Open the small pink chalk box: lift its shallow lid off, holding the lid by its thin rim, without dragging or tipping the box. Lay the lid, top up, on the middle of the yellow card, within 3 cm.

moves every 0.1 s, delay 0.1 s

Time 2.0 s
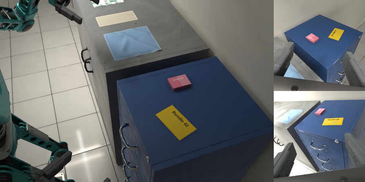C548 R469633314549532581584509446094e390668275 L456618446584537461452521415094e372656492

hold
R503500506500501500500
R508501515499502501500
R515502525498504502500
R522503535497505502500
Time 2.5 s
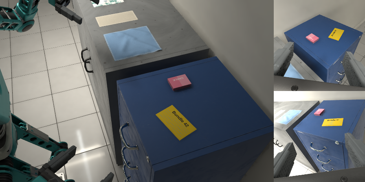C548 R473634321551534579582510443094e392667273 L456618446584537461452521415094e372656492

R526503543496507503500
R529503549496508503500
R528503549497508503500
R527503546497507503500
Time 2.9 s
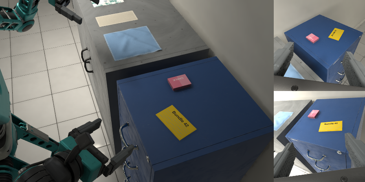C548 R485635341557541571574510434094e409658265 L456618446584537461452521415094e372656492

R524502542497506502500e556460486
R520503534497506502500
R517503528498505502500
R517502526498504502500e540489513
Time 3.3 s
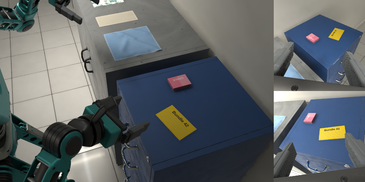C548 R494637357562546564568509428094e431643263 L456618446584537461452521415094e372656492

R518503528498505502500
R522504535497506502500
R525505542497506503500
R528506547497507503500
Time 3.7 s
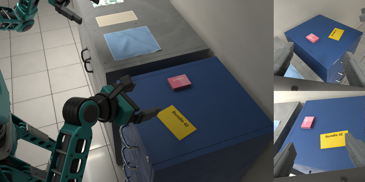C548 R504639373565551557562508422094e450650282 L456618446584537461452521415094e372656492

R529507550496508503500
R530508551495508503500
R530510551496508503500
R531513551496508503500
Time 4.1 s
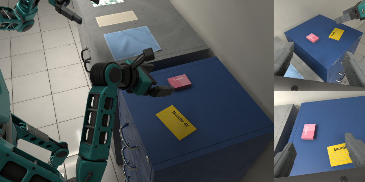C548 R517642395569557545551506414094e464652311 L456618446584537461452521415094e372656492

R531516550496508504500e517481552
R530521548496508504500e518468542
R529524545496508503500e515463540
R525528536497507503500e509468535
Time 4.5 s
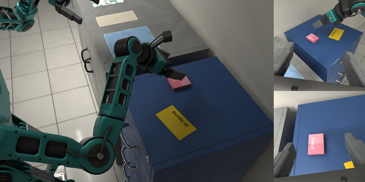C548 R530651417570564532540502408094e471639333 L456618446584537461452521415094e372656492

R520529525498506503500e504476529
R514525514498504502500e501484520
R508520506499503501500e501490511
R504512501
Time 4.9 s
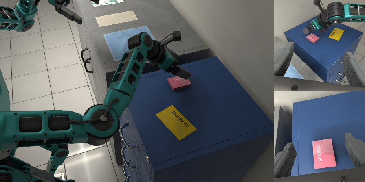C548 R537662424570567525533500406094e472631342 L456618446584537461452521415094e372656492

hold
hold
hold
R501509501500500500480e500498501
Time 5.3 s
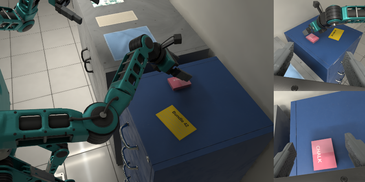C548 R537663424570567525533500406094e472631342 L456618446584537461452521415094e372656492

R502517501e500498501
R502522500e499503502
R502525499
R501522500
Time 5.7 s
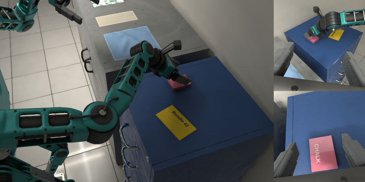C548 R538672424570567525533500406074e471633343 L456618446584537461452521415094e371656491

R500515500
R500510500
R500506500
hold
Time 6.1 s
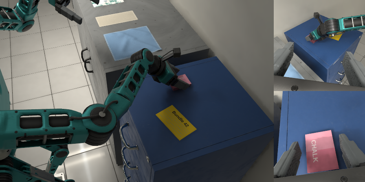C548 R538677425570567525533500406074e470635344 L456618446584537461452521415094e371656491

hold
hold
R501500500500500500477
hold
hold
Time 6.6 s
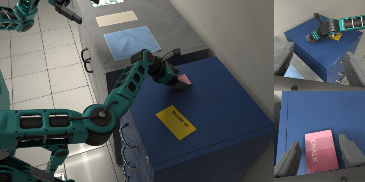C548 R538677425570567525533500406063e470635344 L456618446584537461452521415094e371656491

hold
hold
hold
R499498500500500500495
R499495500
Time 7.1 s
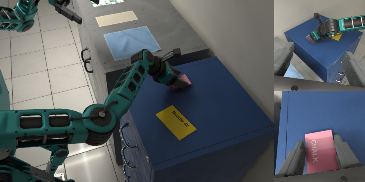C548 R538677425570567525533500406055e470635344 L456618446584537461452521415094e371656491

R500491500
R501488500
R501484499
R500480499
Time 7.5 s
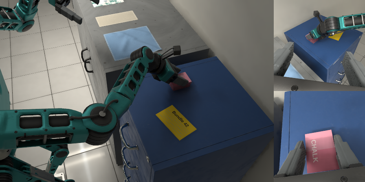C548 R538673425570567525533500406055e471632343 L456618446584537461452521415094e371656491

R500483500
R500492500
R500499500
hold
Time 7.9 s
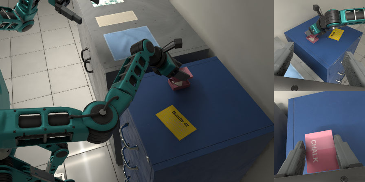C548 R538667424570567525533500406055e472630343 L456618446584537461452521415094e371656491

hold
R498498490
R495496477500499500500
R494496463500498501500
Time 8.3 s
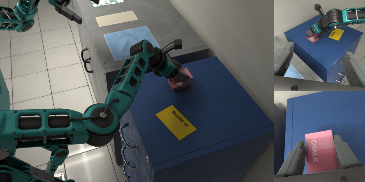C548 R537666420570566525534500406055e473631337 L456618446584537461452521415094e371656491

R492497453500497501500
R492499449500497500500
R492502449500498500500
R492507450500498500500
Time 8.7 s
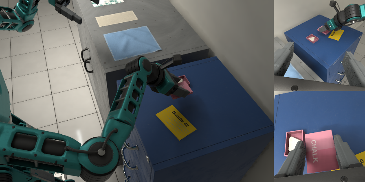C548 R534666398569566528537500407055e473632313 L456618446584537461452521415094e371656491

R492513452499498500500
R494519463
R496523476500499501500e491503478
R498522488
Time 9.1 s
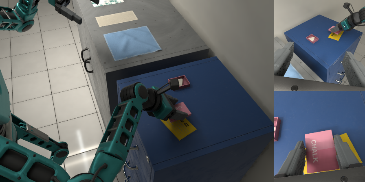C548 R531674381568567529540500408055e468634296 L456618446584537461452521415094e372656492

R500516496
R500511499
R500506500
R500502500
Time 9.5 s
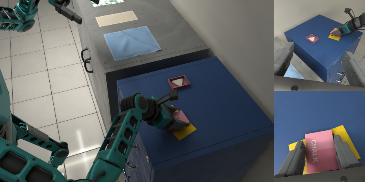C548 R531679380568567530540500408055e467636296 L456618446584537461452521415094e372656492

hold
hold
R500500500500500500522
hold
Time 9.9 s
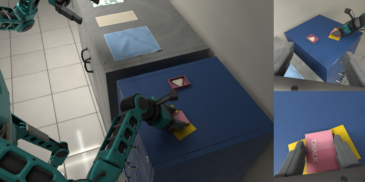C548 R531679380568567530540500408055e467636296 L456618446584537461452521415094e372656492

hold
hold
hold
hold
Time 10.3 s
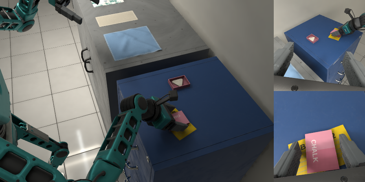C548 R531679380568567530540500408077e467636296 L456618446584537461452521415094e372656492

R500496500
R499490500
R496481498
R492471496
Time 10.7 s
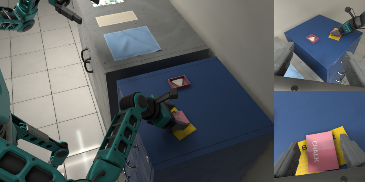C548 R529673380568567530540500408077e467634295 L456618446584537461452521415094e372656492

R488467495
R485467494
R485473494
R489481495e499489493
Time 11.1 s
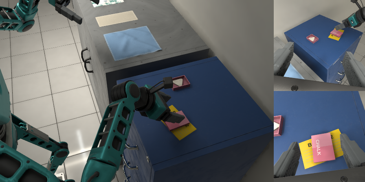C548 R524660377568567530540500408077e466629290 L456618446584537461452521415094e372656492

R493490497
hold
hold
hold
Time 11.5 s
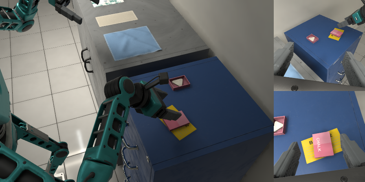C548 R522658377568567530540500408077e466627289 L456618446584537461452521415094e371656491

hold
hold
hold
hold
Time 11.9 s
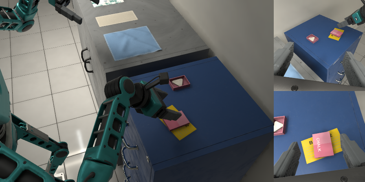C548 R522658377568567530540500408077e466627289 L456618446584537461452521415094e371656491

hold
hold
hold
hold
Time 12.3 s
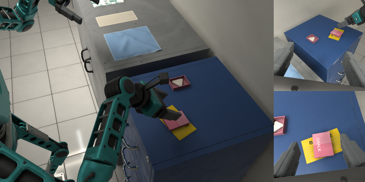C548 R522658377568567530540500408077e466627289 L456618446584537461452521415094e371656491

done
